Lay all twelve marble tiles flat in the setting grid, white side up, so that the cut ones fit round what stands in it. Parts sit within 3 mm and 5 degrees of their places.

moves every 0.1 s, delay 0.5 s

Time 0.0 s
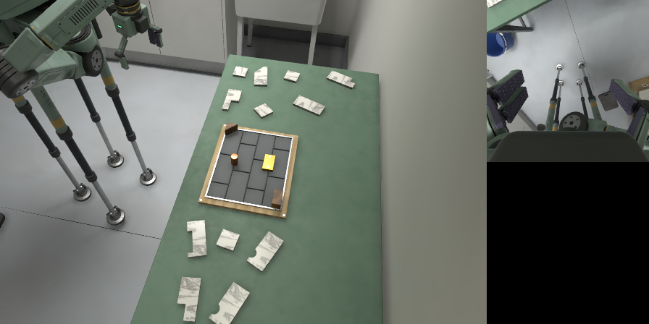C554 R423670476500600500445500417120e356647430

hold
B504500501
B513500504
B526500508
B539500512
B550499514
B558499517
B562500518
B564500519
B564500519
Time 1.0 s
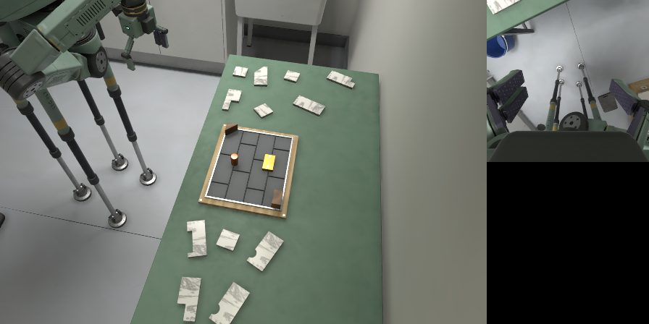C554 R429669474500600500446500416120e361647428

B561500518
B553500516
B544500513
B534500511
B521500507
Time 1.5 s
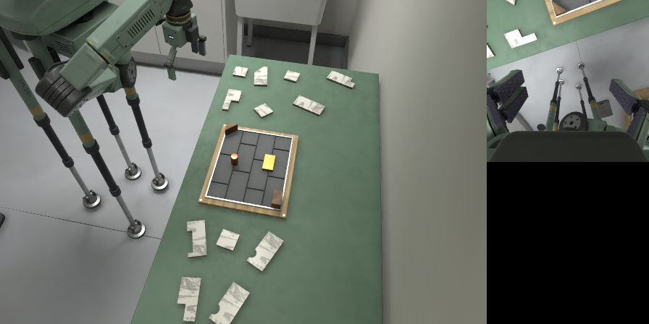C554 R460670465500600500451500413120e393647414

B508500503
hold
hold
hold
hold
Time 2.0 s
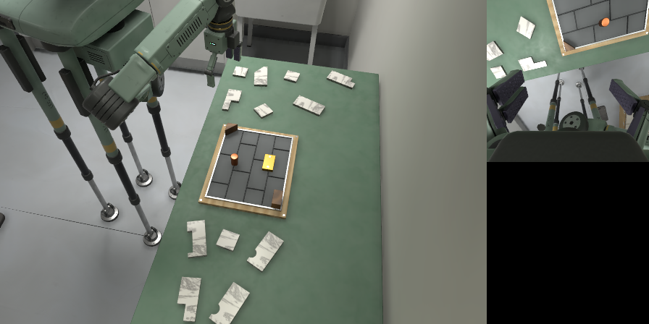C554 R485670458499600500456500410120e424647404

hold
R501508512500500500460
R503518525500499500460
R506527538500498500460e523497504
R507532546500497500460e540504503
R507534549500497500460e555513504
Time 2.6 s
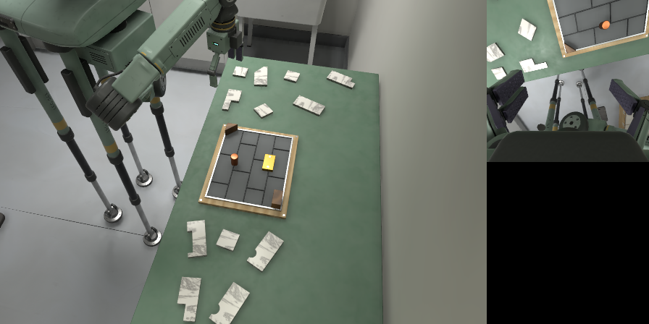C554 R485670459500600500456500410120e424647404

R507536552501496500465e564519508
R507536552501496500500e562516514
R506536552501496499500e561514521
R506535551501496499500e561518526
R507535551501496500500e557517531
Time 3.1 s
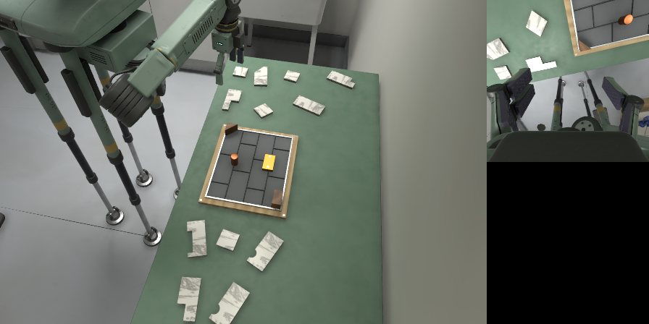C554 R487680473500600499458499409099e435646405

R507535551501496500500e554520536
R507536552501496499500e550519539
R507536552501496499500e542512543
R507534550501497499500e535509543
R506529542501498499500e532520538
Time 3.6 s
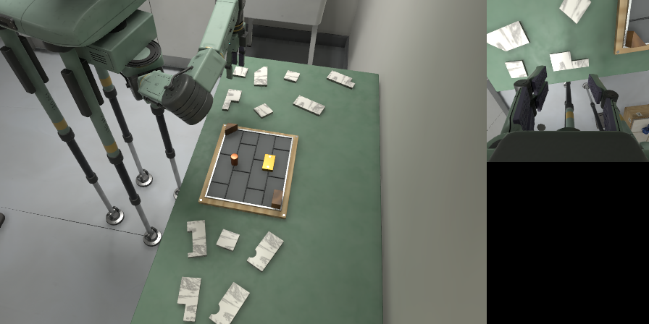C554 R490699500500600499465499406064e468654415

R505521530e525524528
R503512516
R501504506
R500500501
hold
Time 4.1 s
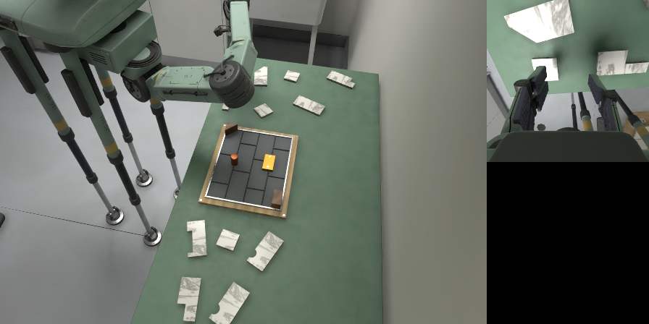C554 R494718527500600499472499404064e492661437

R501501500501499500500
R501507501500498500500
R501514501500497500500
R500514501
R500509501
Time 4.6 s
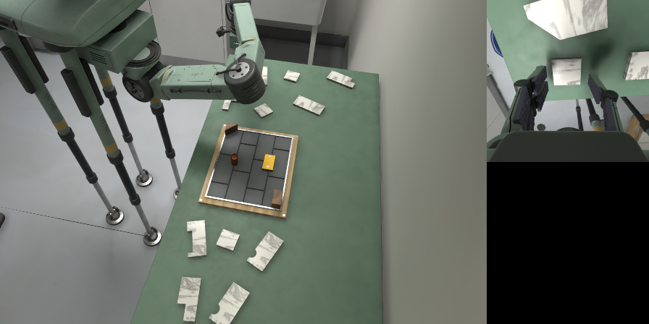C554 R495724535500600500472500404064e499667445

R500503500
hold
hold
hold
R500500500500500500477
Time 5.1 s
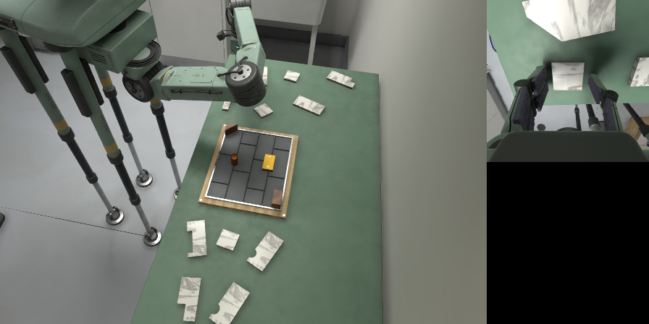C554 R495728536500600500475500403064e500670445

hold
hold
hold
hold
hold
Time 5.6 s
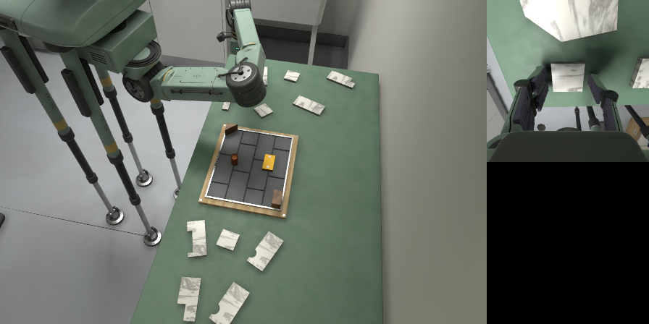C554 R495729536500600500475500403064e500670445

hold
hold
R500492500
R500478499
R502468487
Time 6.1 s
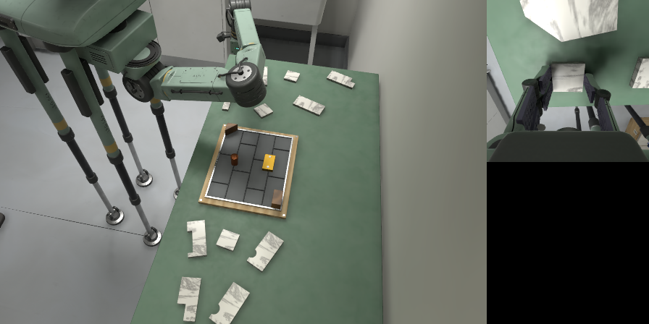C554 R495729536500600500475500403049e500670445

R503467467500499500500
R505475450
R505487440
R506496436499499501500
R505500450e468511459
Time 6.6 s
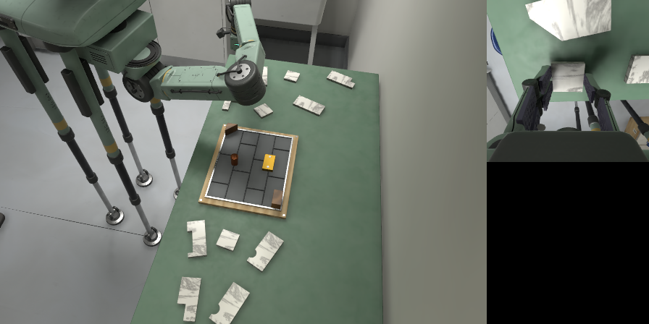C554 R495721534501600500475500403050e498667443

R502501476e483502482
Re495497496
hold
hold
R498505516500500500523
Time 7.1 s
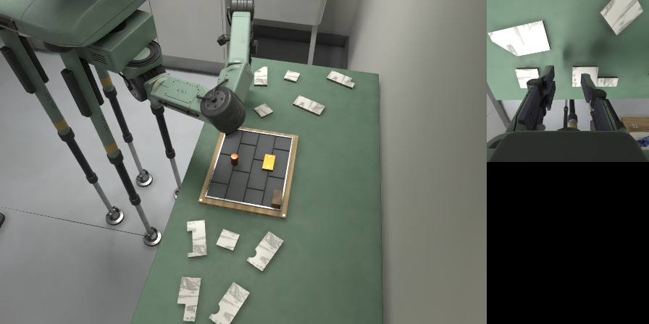C554 R498714507500600501477501403041e485670422

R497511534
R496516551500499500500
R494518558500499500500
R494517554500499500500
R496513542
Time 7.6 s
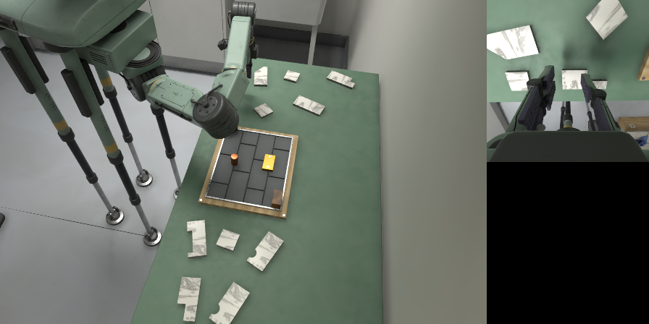C554 R498714504500600500477500403041e480671417

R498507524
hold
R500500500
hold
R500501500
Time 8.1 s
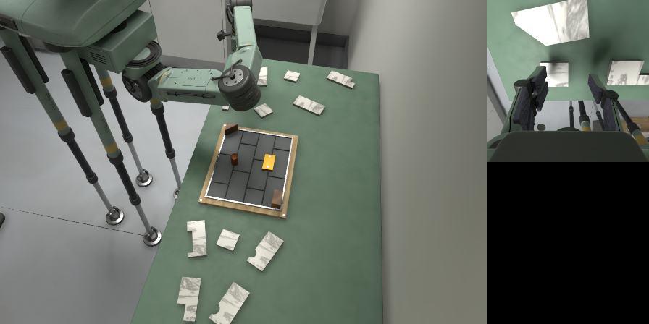C554 R495723532500600499478499402064e497667442

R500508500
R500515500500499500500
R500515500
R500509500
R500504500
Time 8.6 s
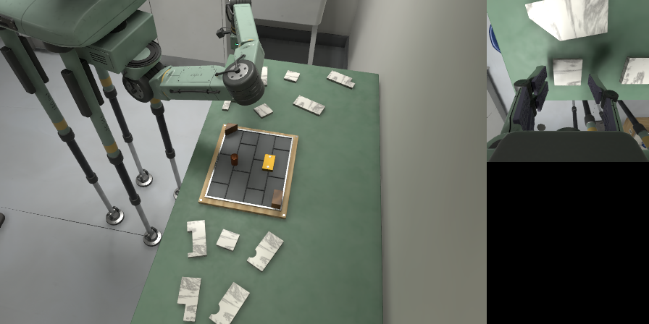C554 R495724534500600500478500402064e498667444

hold
R500500500
hold
R500500500500500500477
hold
